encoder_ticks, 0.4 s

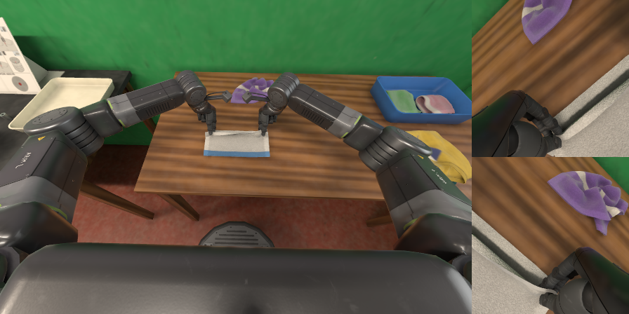R joints 65 27 -69 86 55 -83 48, 512 -99 34, -37 0 -93, 92 10 -37, 0, tips 15 39 125, 25 50 126, 6 49 125, -10 43 56, -22 42 51. L joints 73 31 -82 86 63 -75 51, 513 113 35, -37 0 -93, -92 11 37, 0, tips 15 -39 126, 24 -52 126, 7 -51 126, -10 -43 56, -22 -42 51. Torso joints 293. Base. Camera 82 2 567, 50 1 -87, 2 -100 0
2782,2356,1258,3021,2675,1109,2595,0,15,39,125,25,50,126,6,49,125,-10,43,56,-22,42,51,2875,2399,1118,3027,2767,1194,2623,0,15,-39,126,24,-52,126,7,-51,126,-10,-43,56,-22,-42,51,293,0,0,2048

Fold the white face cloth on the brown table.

2781,2356,1257,3017,2672,1112,2594,0,18,63,113,21,42,122,5,43,119,-10,42,58,-21,42,51,2875,2399,1118,3025,2766,1194,2621,0,18,-64,113,21,-44,121,5,-43,119,-10,-42,58,-22,-42,53,294,0,0,2048
